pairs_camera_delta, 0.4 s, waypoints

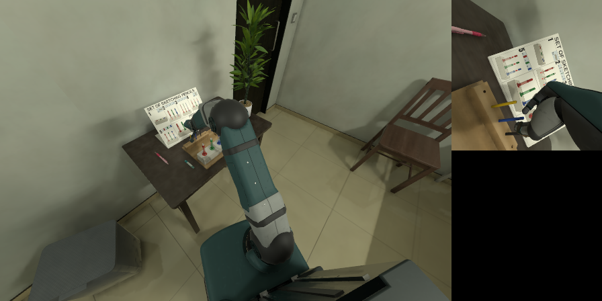R -193 -119 935, 16 29 94, -80 -51 30, 10, tips 15 29 124, 15 65 126, 6 43 74. Base. Camera 728, 0 -66 -75

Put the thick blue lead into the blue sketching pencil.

position x=+0 y=+4 z=+3 rotation rx=+0.1 ry=+0.0 rz=+0.0 grip=-2 thumb thumb_x=+0 thumb_y=+2 thumb_z=+0 index index_x=+0 index_y=-4 index_z=+0 middle middle_x=+0 middle_y=+0 middle_z=+0 | base forward=+0 left=+0 turn_left=+0.0
